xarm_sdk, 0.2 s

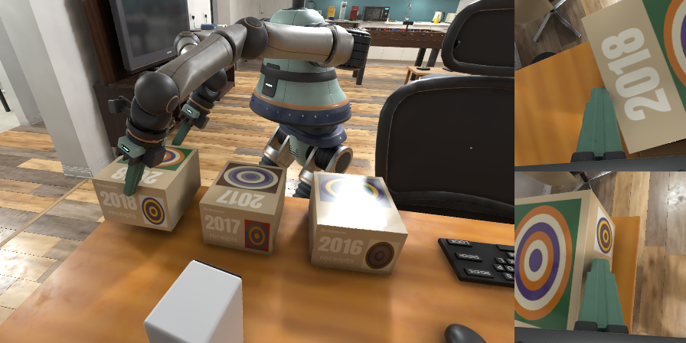R 520 64 850, 58 -10 -81, -63 -68 -37, 0. L 662 224 869, 31 -31 -90, -85 -51 -12, 0. Camera 710 755 1203, -49 -70 -52, -83 56 2
right.set_servo_cartesian([519.8, 64.3, 849.5, -155.7, -27.3, -54.6])
right.set_gripper_position(0)
left.set_servo_cartesian([662.2, 224.2, 869.0, -172.7, -24.9, -62.4])
left.set_gripper_position(0)

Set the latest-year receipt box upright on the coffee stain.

right.set_servo_cartesian([523.4, 74.3, 827.4, -153.2, -26.8, -55.5])
right.set_gripper_position(2)
left.set_servo_cartesian([658.3, 214.3, 840.9, -173.2, -25.8, -64.1])
left.set_gripper_position(6)
